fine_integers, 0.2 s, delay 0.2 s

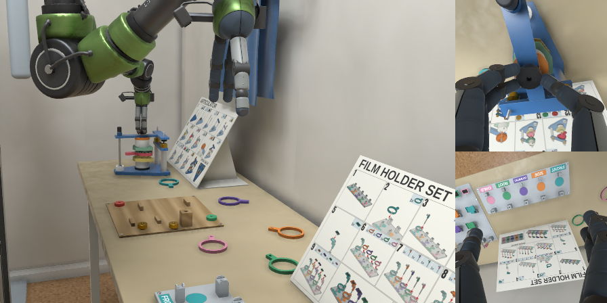R 301 -470 401, 0 1 -100, 14 99 1, 126, tips 0 -75 146, 12 74 147, -12 74 147. L 376 642 161, -2 -5 -100, 30 95 -6, 24, tips 0 20 144, 12 -22 146, -12 -21 145. Base. Camera 48 -1145 481, 34 91 -22, 94 -34 3
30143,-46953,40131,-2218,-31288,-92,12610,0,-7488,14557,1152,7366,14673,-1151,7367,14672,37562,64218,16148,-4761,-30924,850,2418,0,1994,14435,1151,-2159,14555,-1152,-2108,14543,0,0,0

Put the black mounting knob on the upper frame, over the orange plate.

30161,-46943,40129,-2219,-31287,-97,12610,0,-7483,14560,1151,7360,14675,-1152,7360,14675,37532,64072,15982,-4814,-30893,947,2547,0,2171,14450,1151,-2319,14558,-1151,-2271,14546,-6,-7,2
